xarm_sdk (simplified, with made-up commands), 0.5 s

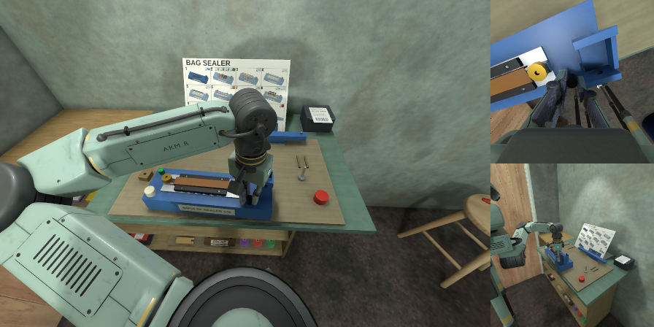R 515 -25 99, 0 -1 -100, -47 -88 1, 17. Base. Camera 234 -3 521, 69 -2 -73, -4 -100 0
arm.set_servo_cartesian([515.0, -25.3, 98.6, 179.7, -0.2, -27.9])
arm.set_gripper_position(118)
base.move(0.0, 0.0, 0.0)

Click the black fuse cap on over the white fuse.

arm.set_servo_cartesian([515.0, -25.5, 81.4, 179.7, 0.0, -28.0])
arm.set_gripper_position(55)
base.move(0.1, 0.0, 0.0)
